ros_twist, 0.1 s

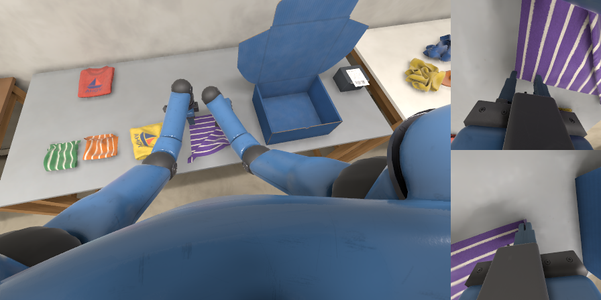R 618 -130 820, 22 -34 -92, -13 -94 32, 2. L 615 51 830, 7 0 -100, -100 4 -7, 38. Base. Camera 88 -12 1594, 39 -8 -92, -20 -98 0

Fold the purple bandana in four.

right_twist: {linear: {x: 0.000, y: 0.000, z: 0.000}, angular: {x: 0.00, y: 0.00, z: 0.00}}
right_gripper: {position: 0.004}
left_twist: {linear: {x: 0.008, y: -0.011, z: -0.010}, angular: {x: -0.07, y: 0.10, z: 0.00}}
left_gripper: {position: 0.038}
cmd_vel: {linear: {x: 0.000, y: 0.000}, angular: {z: 0.00}}
